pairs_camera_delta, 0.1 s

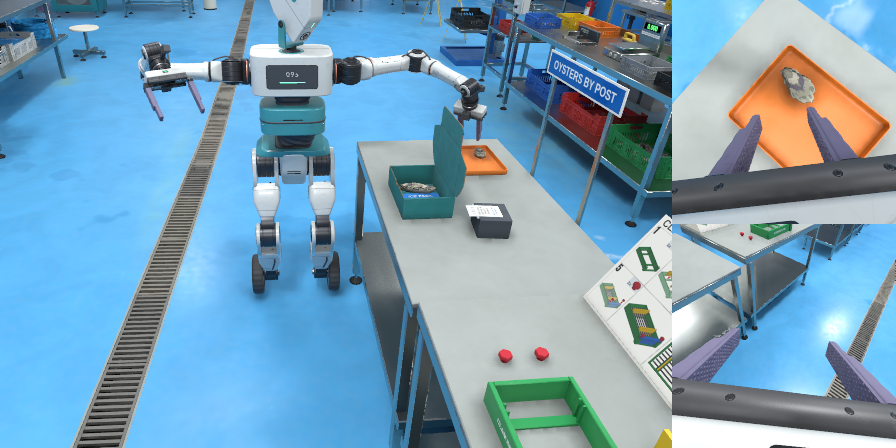R -506 -366 1711, 45 85 -27, -82 28 -49, 128. L 587 -390 2288, 20 60 77, 82 33 -47, 67. Base. Camera 972, 2 -85 -52

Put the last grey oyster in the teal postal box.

R: position x=+0 y=+0 z=+0 | L: position x=+51 y=+6 z=+21 rotation rx=+2.4 ry=-4.4 rz=-5.1 | base forward=+0 left=+0 turn_left=+0.0
